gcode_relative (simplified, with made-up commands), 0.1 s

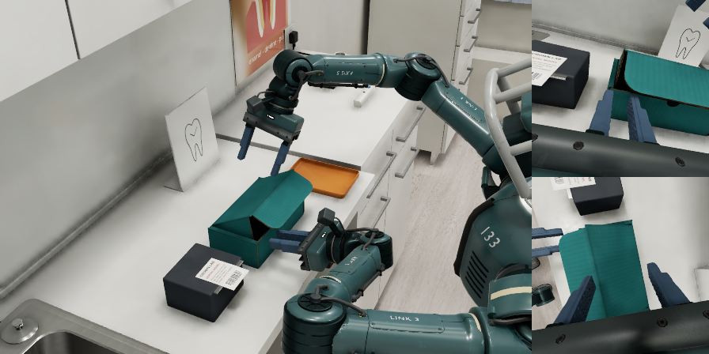R 583 -111 197, 28 29 -92, 96 -16 24, 70. L 508 -11 83, 96 -17 -22, -17 -98 0, 20. Base. Camera 189 895 867, 30 -78 -55, -94 -33 -4

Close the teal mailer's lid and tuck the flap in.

T1 G91 G1 X0.3 Y0.0 Z1.6 A-0.1 B-0.7 C-0.2 S69.6
T2 G91 G1 X6.0 Y-2.1 Z4.3
